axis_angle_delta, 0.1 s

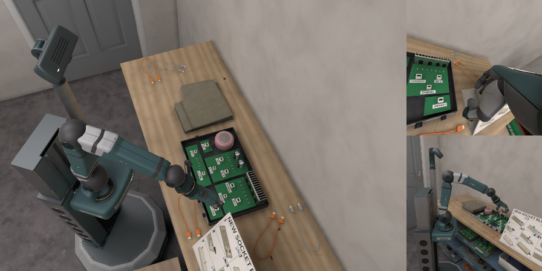R 551 28 193, 3 10 -99, 99 -11 2, 17, tips 17 24 106, 17 69 107, 6 44 75. Base. Camera 674 -448 1410, -16 53 -83, 96 30 0

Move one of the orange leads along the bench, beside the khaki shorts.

position: 1.9 1.1 -1.0; rotation: 0.99 -0.16 0.00 1.1; gripper: 1.7; thumb: 0.0 0.0 0.0; index: 0.0 0.1 -0.1; middle: 0.0 0.0 0.0
base: 0.0 0.0 0.0
